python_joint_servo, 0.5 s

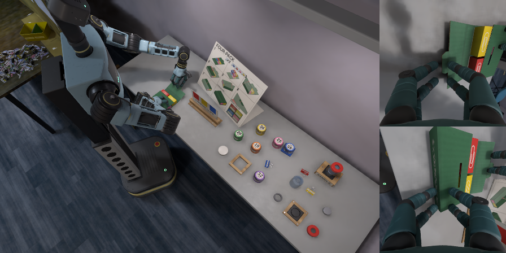R joints 49 11 -120 103 5 -73 100, 284 44 30, 49 21 -85, 78 33 53, 21, tips 19 -18 131, 19 19 131, -19 18 131, -19 -18 131. L joints 30 22 -43 66 53 -94 48, 417 172 30, -35 -15 -92, -85 -37 38, 16, tips 19 16 131, 19 -16 131, -19 -16 131, -19 16 131. Torso joints 862. Base. Camera 252 -810 1233, 10 48 -87, 94 -33 -8
right.servo_j([0.853, 0.198, -2.102, 1.797, 0.081, -1.278, 1.752])
right.gripper.move(0.021)
right.move_thumb(0.019, -0.018, 0.131)
right.move_index(0.019, 0.019, 0.131)
right.move_middle(-0.019, 0.018, 0.131)
right.move_ring(-0.019, -0.018, 0.131)
left.servo_j([0.530, 0.376, -0.753, 1.146, 0.923, -1.635, 0.844])
left.gripper.move(0.016)
left.move_thumb(0.019, 0.016, 0.131)
left.move_index(0.019, -0.016, 0.131)
left.move_middle(-0.019, -0.016, 0.131)
left.move_ring(-0.019, 0.016, 0.131)
torso.move(0.862)
base.move(0.000, 0.000, 0.000)

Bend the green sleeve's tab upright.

right.servo_j([0.852, 0.197, -2.102, 1.789, 0.089, -1.274, 1.749])
right.gripper.move(0.019)
right.move_index(0.019, 0.017, 0.130)
right.move_middle(-0.019, 0.015, 0.130)
left.servo_j([0.398, 0.459, -0.777, 1.430, 0.821, -1.579, 0.998])
left.move_index(0.019, -0.015, 0.131)
